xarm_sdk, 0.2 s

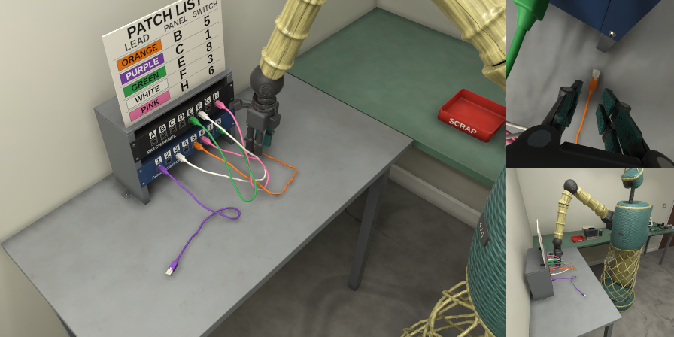R 688 -430 43, 11 -4 -99, -40 -92 0, 36. Base. Camera 496 615 1029, 14 -68 -72, -98 -18 -2
arm.set_servo_cartesian([688.0, -429.8, 43.2, -179.7, -6.7, -23.4])
arm.set_gripper_position(271)
base.move(0.0, 0.0, 0.0)

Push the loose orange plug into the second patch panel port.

arm.set_servo_cartesian([687.1, -430.5, 37.4, -179.6, -4.8, -22.4])
arm.set_gripper_position(185)
base.move(-0.1, 0.0, 0.0)
